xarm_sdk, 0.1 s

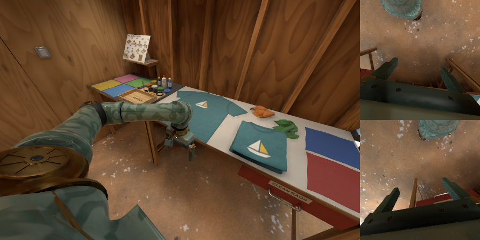R 403 -301 984, 0 0 -100, 0 100 0, 110. L 400 295 982, 1 0 -100, 0 100 0, 110. Base. Head 40 37. Camera 116 55 1437, 61 51 -60, 65 -76 0
right.set_servo_cartesian([403.2, -300.6, 984.2, 179.9, 0.2, -179.9])
right.set_gripper_position(850)
left.set_servo_cartesian([399.6, 295.2, 981.6, 180.0, 0.3, -179.9])
left.set_gripper_position(850)
base.move(0.0, 0.0, 0.0)
head.move(40.2, 37.2)

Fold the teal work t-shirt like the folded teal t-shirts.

right.set_servo_cartesian([402.9, -300.0, 984.6, 179.9, 0.2, -180.0])
left.set_servo_cartesian([399.2, 295.6, 981.5, 180.0, 0.4, -179.9])
base.move(12.5, 58.3, 0.5)
